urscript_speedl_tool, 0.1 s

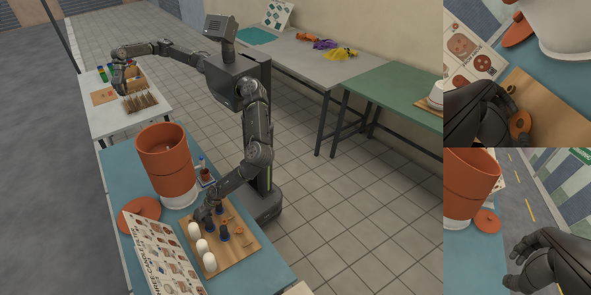R -609 672 1275, 0 100 0, -19 0 -98, 22, tips 13 22 105, 20 57 105, 5 56 105, -8 34 56, -18 33 50. L -221 1129 744, 0 100 0, 94 0 35, 21, tips 13 -12 91, 15 -54 92, 5 -37 62, -8 -34 56, -18 -33 50. Base. Camera 1858, -7 66 75, 99 11 0

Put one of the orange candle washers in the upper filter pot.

speedl(in_tool([0.000, 0.000, 0.000, 0.00, 0.00, 0.00]), a=5) # right
rq_move(184) # right
set_thumb([0.000, 0.000, 0.000]) # right
set_index([0.000, 0.000, 0.000]) # right
set_middle([0.000, 0.000, 0.000]) # right
set_ring([0.000, 0.000, 0.000]) # right
set_little([0.000, 0.000, 0.000]) # right
speedl(in_tool([0.000, 0.000, 0.000, 0.00, 0.00, 0.00]), a=5) # left
rq_move(204) # left
set_thumb([0.000, -0.026, -0.009]) # left
set_index([0.008, 0.016, -0.008]) # left
set_middle([0.000, 0.001, -0.025]) # left
set_ring([0.008, 0.000, -0.018]) # left
set_little([0.008, 0.000, -0.014]) # left
set_base([0.000, 0.000, 0.00])
